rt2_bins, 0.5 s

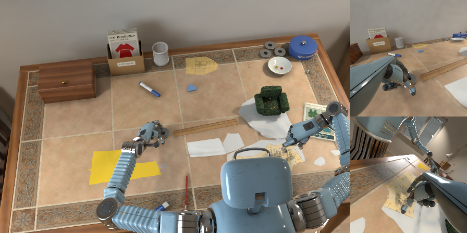R 469 -320 48, -8 1 -100, -12 99 2, 27, tips 17 53 128, 16 124 127, 7 69 82, -9 63 71, -21 61 62. L 624 244 35, -7 -53 -84, -100 9 3, 20, tips 17 -58 128, 17 -120 127, 7 -69 82, -9 -63 72, -20 -61 63. Camera -344 242 1575, 57 -4 -82, -12 -99 -4

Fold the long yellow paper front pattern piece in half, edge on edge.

0 128 126 124 128 128 128 191 128 128 128 128 128 128 128 128 128 128 128 128 128 128 128 129 128 126 128 128 129 207 128 128 128 128 128 128 128 128 128 128 128 128 128 128 128
